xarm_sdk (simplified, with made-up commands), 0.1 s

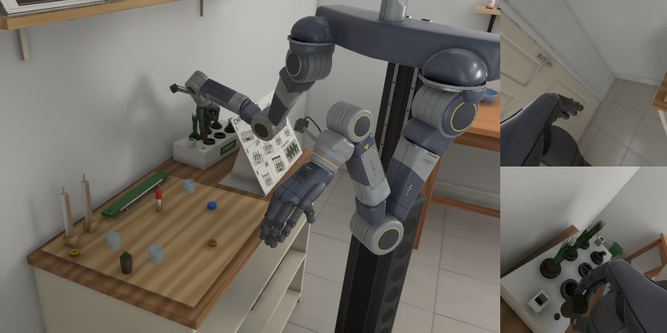R 96 -736 160, 1 1 -100, -79 -62 -1, 25, tips 15 26 124, 24 66 126, 6 65 125, -10 42 57, -21 41 52. L 428 145 325, 0 0 -100, -100 0 0, 96, tips 15 12 123, 21 -106 124, 4 -106 125, -13 -107 122, -28 -104 102. Base. Camera 959 704 835, -54 -71 -45, -81 58 5
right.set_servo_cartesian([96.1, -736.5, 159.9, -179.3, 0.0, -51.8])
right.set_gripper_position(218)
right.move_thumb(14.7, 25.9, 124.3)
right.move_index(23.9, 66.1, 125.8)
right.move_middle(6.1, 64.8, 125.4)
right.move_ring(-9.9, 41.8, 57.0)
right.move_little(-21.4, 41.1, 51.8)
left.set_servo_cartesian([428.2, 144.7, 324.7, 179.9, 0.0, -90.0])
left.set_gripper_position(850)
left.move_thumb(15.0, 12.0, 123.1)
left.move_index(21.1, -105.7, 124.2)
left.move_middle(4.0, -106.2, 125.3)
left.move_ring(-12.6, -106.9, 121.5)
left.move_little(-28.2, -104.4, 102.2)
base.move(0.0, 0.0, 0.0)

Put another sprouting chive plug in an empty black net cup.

right.set_servo_cartesian([50.7, -761.4, 159.9, -180.1, 0.0, -57.8])
right.set_gripper_position(89)
right.move_thumb(15.7, 34.6, 122.5)
right.move_index(23.1, 61.1, 124.8)
right.move_middle(6.1, 61.1, 124.2)
right.move_ring(-10.0, 42.0, 56.7)
right.move_little(-21.0, 41.1, 51.7)
left.set_servo_cartesian([428.1, 144.9, 324.7, 179.9, 0.1, -90.0])
